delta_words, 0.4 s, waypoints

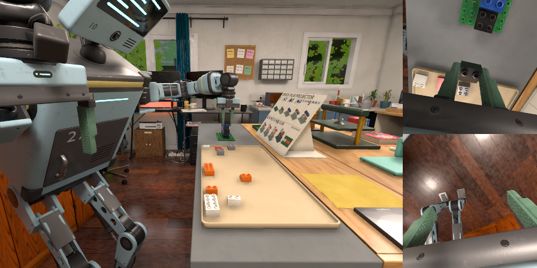R -203 95 243, 0 100 1, -41 0 -91, 110. L 134 177 990, -1 100 0, 100 1 2, 30. Base. Camera 1097, 0 24 97, 100 -1 0

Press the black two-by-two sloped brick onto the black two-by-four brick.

R right 0 L right 8 down 6 away 67 cw 1 close 30
